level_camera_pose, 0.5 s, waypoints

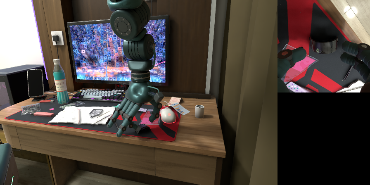R 1 284 560, 0 100 0, -86 0 -52, 54, tips 0 -37 133, 35 103 129, 12 35 135, -12 35 135, -35 103 129. Camera 317, -1 30 95, 100 4 0
R500571390500600500414500448054t500500500i500500500m500500500r500500500l500500500

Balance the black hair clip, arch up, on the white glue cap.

R500578390500600500414500448054t500499500
